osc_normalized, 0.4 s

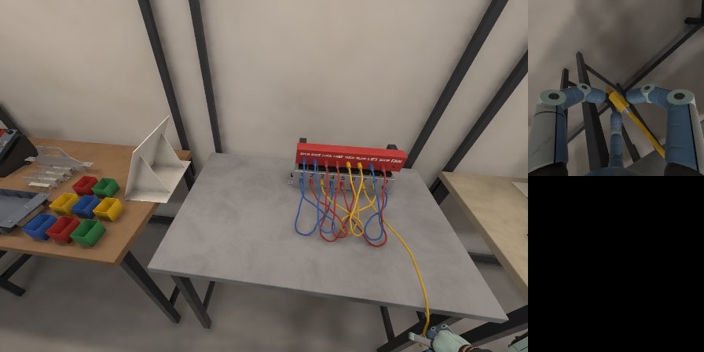R 282 -232 760, 40 13 -91, 86 28 42, 34, tips 0 -25 132, 22 12 132, -21 13 132. Base. Camera 53 222 1565, 75 11 -66, 14 -99 0

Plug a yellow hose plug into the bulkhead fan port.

[0.013, -0.004, -0.013, 0.000, 0.000, 0.000, 0.72, 0.000, 0.037, 0.000, -0.041, -0.021, 0.000, 0.050, -0.032, 0.002, 0.000, 0.000, 0.000]
